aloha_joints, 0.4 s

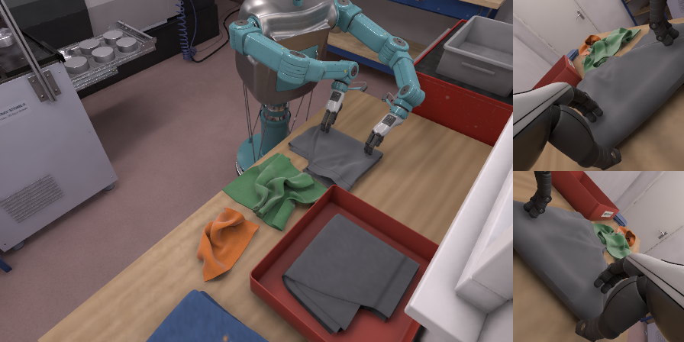R joints 105 -2 -108 97 75 -113 159, 462 -39 42, 7 -11 -99, 48 -87 12, 58, tips 15 10 124, 21 83 125, 4 83 125. L joints 88 17 -79 55 108 -55 -50, 642 27 40, 3 -13 -99, -25 96 -13, 57, tips 15 -11 125, 21 -83 125, 4 -83 125. Torso joints 210. Base. Camera 1197 -792 867, -59 33 -74, 49 87 0
[1.538, 0.296, -1.379, 0.958, 1.877, -0.953, -0.866, 0.60, 0.015, -0.011, 0.125, 0.021, -0.083, 0.125, 0.004, -0.083, 0.125, 1.832, -0.043, -1.891, 1.691, 1.307, -1.971, 2.780, 0.60, 0.015, 0.010, 0.124, 0.021, 0.083, 0.125, 0.004, 0.083, 0.125, 0.210, 0.000, 0.000, 0.000]

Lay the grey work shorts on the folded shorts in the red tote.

[1.509, 0.280, -1.378, 0.923, 1.877, -0.936, -0.902, 0.59, 0.015, -0.012, 0.125, 0.021, -0.083, 0.125, 0.004, -0.083, 0.125, 1.744, -0.036, -1.875, 1.673, 1.218, -1.999, 2.772, 0.61, 0.015, 0.010, 0.124, 0.021, 0.083, 0.125, 0.004, 0.084, 0.125, 0.210, 0.000, 0.000, 0.000]
